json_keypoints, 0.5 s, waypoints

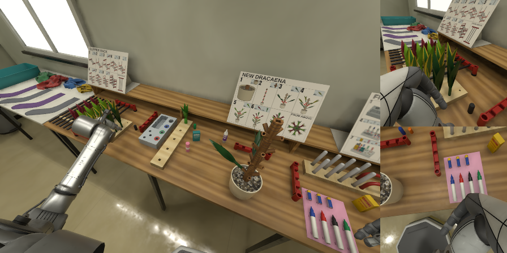R 297 -391 269, -35 75 -55, 47 -37 -80, 14, tips 15 29 134, 16 72 136, 7 47 80, -11 44 71. L 608 541 166, 52 -28 -81, -43 -90 4, 14, tips 15 -29 134, 17 -72 135, 6 -47 80, -10 -44 71. Base. Camera 134 18 713, 71 16 -69, 22 -98 0
{"right": {"points": [339.2, -481.6, 335.9, 288.7, -384.9, 283.0, 304.6, -397.5, 255.8], "thumb": [15.1, 29.4, 133.9], "index": [16.5, 72.1, 135.5], "middle": [6.7, 46.9, 80.2], "ring": [-10.7, 43.7, 71.2]}, "left": {"points": [545.9, 574.9, 262.8, 600.7, 525.3, 166.8, 615.4, 556.2, 165.3], "thumb": [15.0, -29.2, 134.2], "index": [16.6, -72.1, 135.1], "middle": [6.2, -47.3, 80.4], "ring": [-10.4, -43.9, 70.9]}, "base": [0.0, 0.0, 0.000]}

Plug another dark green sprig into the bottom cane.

{"right": {"points": [339.3, -481.4, 335.9, 288.7, -384.7, 283.2, 304.7, -397.4, 255.7], "thumb": [15.5, 29.3, 134.0], "index": [17.0, 72.5, 135.5], "middle": [6.6, 47.0, 80.4], "ring": [-10.7, 43.7, 71.3]}, "left": {"points": [575.7, 666.1, 210.8, 629.3, 634.5, 106.7, 637.6, 667.9, 106.5], "thumb": [14.9, -28.9, 133.7], "index": [16.3, -72.5, 135.1], "middle": [6.0, -47.2, 80.3]}, "base": [-0.1, -0.1, 0.000]}
